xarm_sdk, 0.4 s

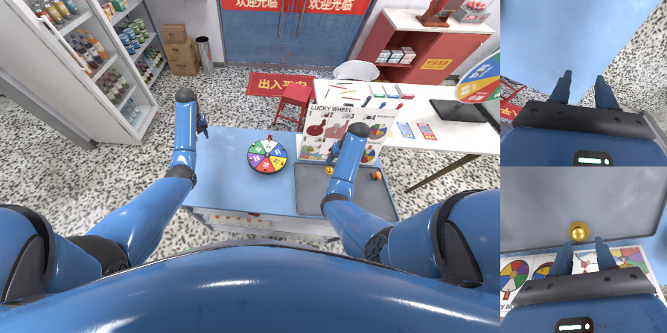R 525 -439 90, -1 1 -100, 6 100 1, 43. L 652 223 165, 0 0 -100, -23 97 0, 44. Base. Camera 97 -3 809, 50 -2 -87, -3 -100 0
right.set_servo_cartesian([525.4, -438.6, 90.0, 179.6, -0.4, 176.8])
right.set_gripper_position(385)
left.set_servo_cartesian([652.4, 223.1, 164.6, -179.9, 0.0, -166.8])
left.set_gripper_position(401)
base.move(0.0, 0.0, 0.0)

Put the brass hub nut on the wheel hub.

right.set_servo_cartesian([525.5, -447.3, 73.8, 180.0, -0.4, 177.4])
left.set_servo_cartesian([652.4, 223.7, 164.4, -179.9, 0.0, -166.8])
base.move(0.0, -0.2, 0.0)
